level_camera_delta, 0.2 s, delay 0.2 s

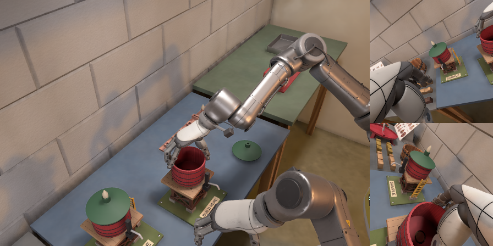R 6 754 703, 0 100 -5, -99 -1 -17, 104, tips 9 -12 131, 25 114 134, 6 113 135, -11 109 131. L 93 639 369, 0 100 0, 97 0 -24, 104, tips 9 10 133, 25 -112 135, 6 -113 135, -11 -113 131. Base. Camera 969, 0 64 77, 100 1 0

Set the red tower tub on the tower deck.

R499510500500500500491t496512502i499489503m500495501r500498501 L500500500 B500500500
